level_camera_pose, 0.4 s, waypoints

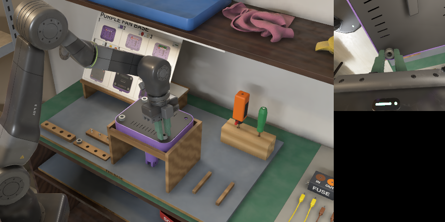R -16 896 1051, 11 99 -12, 76 0 64, 20. Camera 1908, 0 61 79, 100 1 0
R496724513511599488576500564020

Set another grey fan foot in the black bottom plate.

R497724512501600500576499564010
